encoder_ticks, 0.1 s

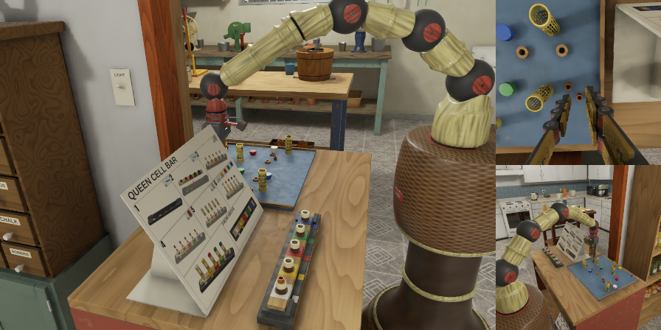R joints 0 48 17 57 0 59 21, 796 7 77, -1 0 -100, 36 93 0, 24. Torso joints 261. Base. Camera 750 1093 595, -3 -91 -42, -100 5 -4
2043,2593,2240,2691,2050,2718,2289,24,261,0,0,2048

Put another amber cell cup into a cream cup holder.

2046,2617,2238,2672,2049,2707,2288,24,261,0,0,2048
